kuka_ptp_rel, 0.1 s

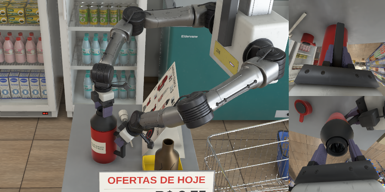R joints 91 10 -111 68 99 -71 43, 613 -29 253, 0 0 -100, -23 97 0, 62. L joints 82 22 -124 91 -132 26 -129, 555 37 124, 37 -42 -83, 76 65 0, 22. Torso joints 469. Base. Camera 959 1407 1281, -29 -79 -54, -95 32 4

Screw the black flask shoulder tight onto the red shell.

R: PTP_REL {A1 -0.36, A2 0.20, A3 0.73, A4 0.13, A5 -0.73, A6 -0.36, A7 -11.93}
L: GRIP(0.0)
